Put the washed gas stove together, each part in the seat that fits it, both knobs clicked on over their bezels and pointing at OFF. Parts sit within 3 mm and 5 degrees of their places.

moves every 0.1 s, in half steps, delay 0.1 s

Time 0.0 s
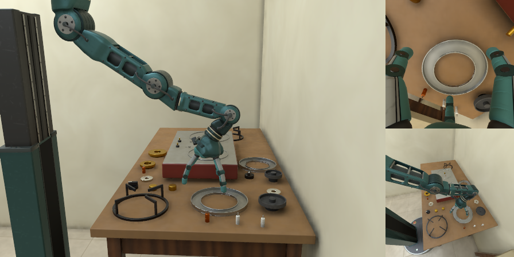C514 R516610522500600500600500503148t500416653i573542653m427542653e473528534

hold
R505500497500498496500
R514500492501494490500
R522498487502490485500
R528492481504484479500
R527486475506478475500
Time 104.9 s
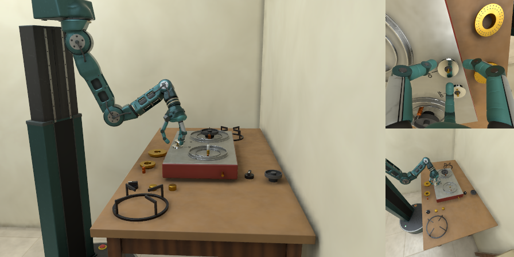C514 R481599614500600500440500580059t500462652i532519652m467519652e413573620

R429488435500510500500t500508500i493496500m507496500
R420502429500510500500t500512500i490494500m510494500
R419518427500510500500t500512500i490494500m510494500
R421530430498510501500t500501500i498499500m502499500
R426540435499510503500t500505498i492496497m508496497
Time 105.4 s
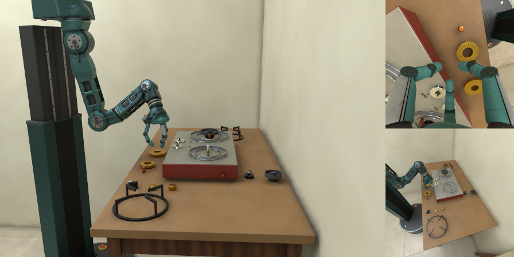C514 R459602594500600500449500586037t500473652i523513652m477513652e395577615

R434548439500508500500t500503500i497498500m503498500
R450550455500506500500t500505499i495497498m505497498
R470544473t500507498i492495497m509495497
R487528489498502501500t500499501i501501501m499501501
Rt500502499i497498499m503498499
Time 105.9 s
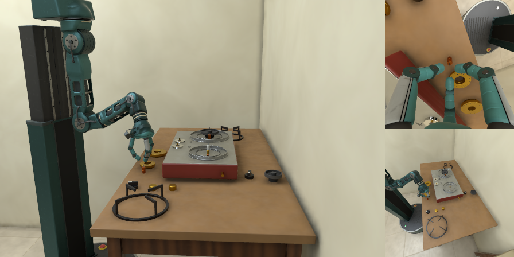C514 R450612585500600501452499588020t500480651i516509650m485509650e382578616

Rt500497502i504502503m496502503
Rt500503499i497498499m503498499
R500504500t500507497i491495496m509495496
R499520498t500499501i502501501m498501501
R501538497t500499502i502501502m498501502
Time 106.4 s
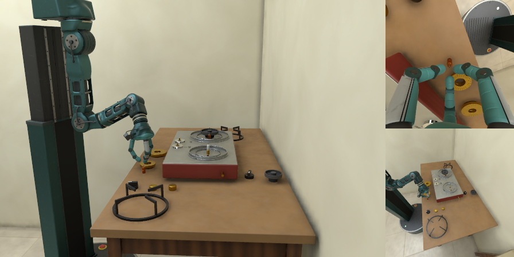C514 R450614585500600500452500588013t500483650i512507649m488507649e381578616

R502546499t500499502i502501503m498501503
R500542500t500503501
R500526500t500505500i497498500m503498500
Rt500504500i496498500m504498500
Rt500505500i496498500m504498500
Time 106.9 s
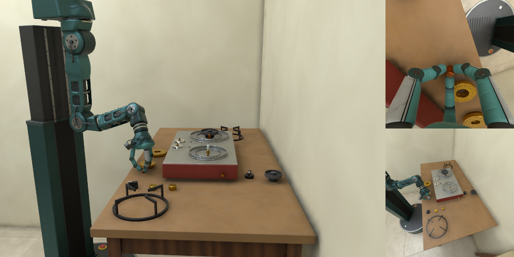C514 R450622585500600500452500588014t500485652i513508652m487508652e379578617

Rt500505500i496498500m504498500
Ri500500501m500500501
Rt500503498i495497497m505497497
Rt500506496i490494494m510494494
Rt500509494i485492491m515492491
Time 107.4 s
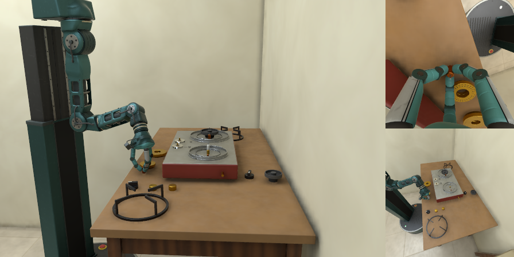C514 R450622585500600500452500588010t500487652i512507652m488507652e379578617

R500498500
R500480500i487493492m513493492
R504458500
R521442499
R538434498
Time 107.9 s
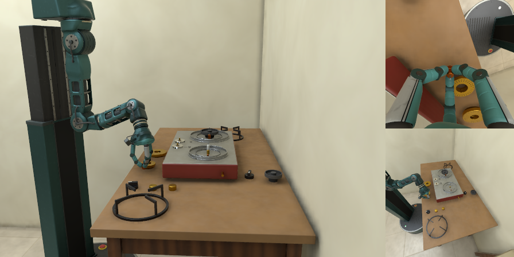C514 R451615585500600500452500588009t500488651i511507652m489506652e382578616

R562432495
R578440493
R589448494
R594456493
R595462492
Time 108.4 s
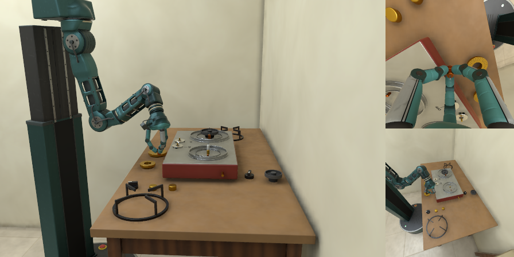C514 R475599583500600500452500588009t500488651i511507652m489506652e407575611

R595468492
R598474493
R601480494
R603488493
R600496492
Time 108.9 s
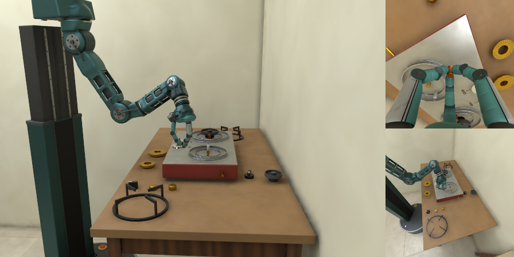C514 R498593582499600500452499588009t500488651i511507652m489506652e431563607

R595508492
R585518494
R561526496
R534530498
R513522499
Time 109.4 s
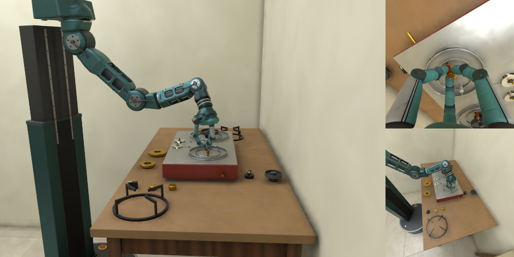C514 R517598580499600500452499588009t500488651i511507652m489506652e445551606

hold
hold
hold
hold
R500504500
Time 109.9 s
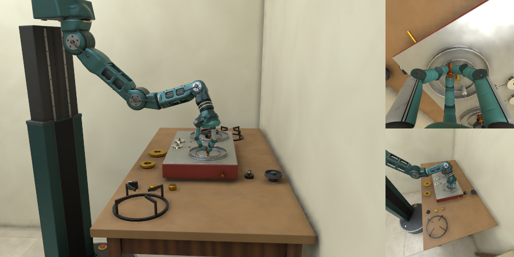C514 R518599580500600500452500588009t500488651i511507652m489506652e445551606

R500510500
R498512501
R498510501
R500510500t500508496i487494492m513494492
R500512500i486494492m514494492
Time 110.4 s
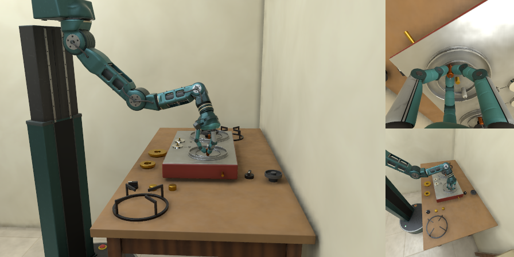C514 R518602580500600500452500588009t500488651i511507652m489506652e445552606

R500512500i486494492m514494492
R500510500i487494492m513494492
Ri486494492m513494492
Ri486494492m514494492
Ri487494493m514494493
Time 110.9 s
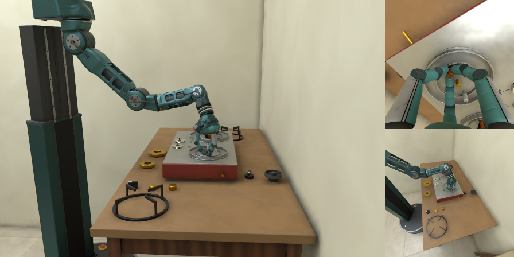C514 R518604580500600500452500588009t500488651i511506651m489506652e444552606

Ri487494493m514494493
Rt500506497i490495495m510495495
Rt500502499i496498498m504498498
Rt500499500i501500500m499500500
Rt500499500m499501500
R500496500t500498500i501501500m498501500
R500478500t500498500i502501500
R499460498t500497500i502501500m498501500
R493452492
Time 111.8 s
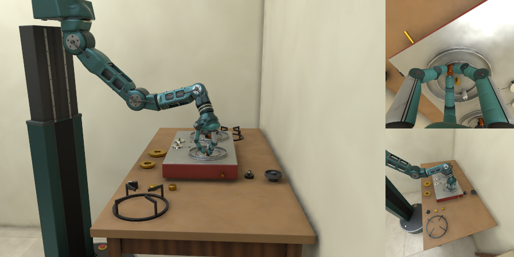C514 R518598580500600500452500588016t500484652i514508652m486508652e445552606

R483458482t500497500i502501500m498501500
R465472465500498500500t500492500i507504500m493504500
R449486446t500487500i511506500m489506500
R438502430500498500500t500489501
R430516425501496502500
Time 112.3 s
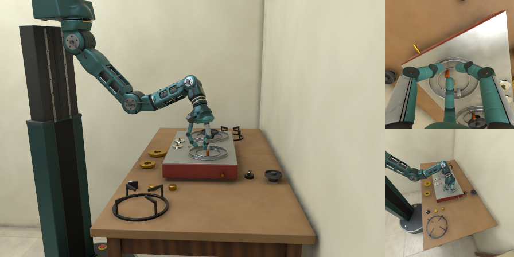C514 R506594567501600500451500587039t500471652i524514652m476514652e438557601

R430528425
R432534429498498501500t500499500m498501500
R436544431498498501500
R439552436500496500500
R445560442i501500500
